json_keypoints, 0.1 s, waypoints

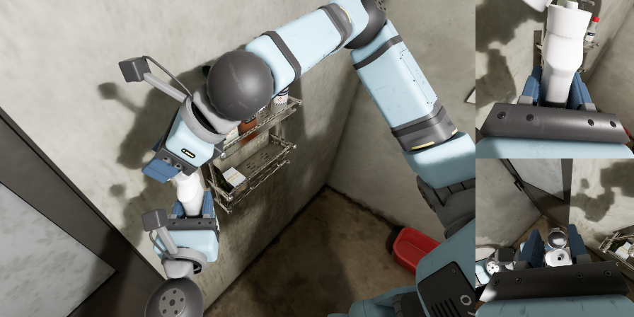R 631 -219 1641, 76 1 -65, 1 -100 0, 38. L 602 -220 1524, 1 -100 0, -100 -1 0, 39. Camera 486 16 1867, 8 -72 -69, -100 -3 -8
{"right": {"points": [540.0, -219.2, 1719.1, 630.5, -189.4, 1640.6, 631.0, -247.8, 1640.7]}, "left": {"points": [600.5, -100.0, 1524.3, 571.9, -220.3, 1524.2, 631.3, -219.7, 1524.4]}}

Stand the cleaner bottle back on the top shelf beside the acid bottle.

{"right": {"points": [513.7, -219.9, 1701.7, 614.0, -180.7, 1636.4, 614.7, -256.9, 1636.3]}, "left": {"points": [599.4, -99.6, 1524.5, 576.0, -219.9, 1524.9, 625.4, -219.3, 1524.9]}}
